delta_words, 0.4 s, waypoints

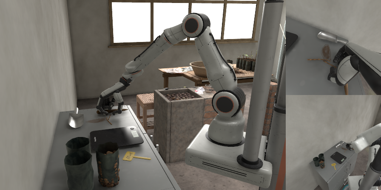R -186 491 1166, -1 99 -17, -100 0 4, 8, tips 25 45 154, 25 88 156, 9 62 105, -14 57 94, -31 55 85. Camera 1297, 0 30 95, 100 1 0

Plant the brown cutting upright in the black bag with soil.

R down 5 open 1t500499500i499501500m500500501r500500501l500500500
